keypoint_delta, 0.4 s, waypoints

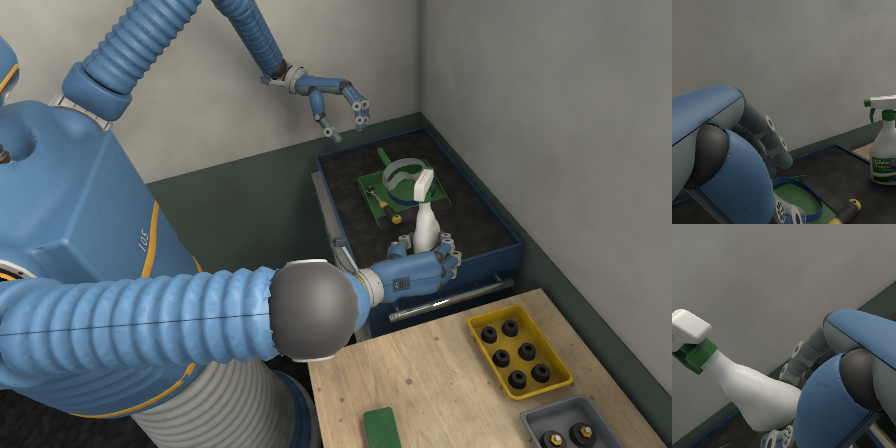R 126 753 677, 36 36 86, 93 -11 -34, 50, tips 27 33 198, 37 109 199, 7 109 199, -22 107 194. L -59 621 1049, 30 80 -53, -94 35 1, 54, tips 26 -35 198, 37 -115 199, 7 -115 200, -22 -115 194. Camera 849, -11 69 71, 99 15 0

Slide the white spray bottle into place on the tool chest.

R504493502510492498482497510t502529494i500484496m500490497r500495499 L500500500496501499504498499t499500500i500500500m500500500r500500500
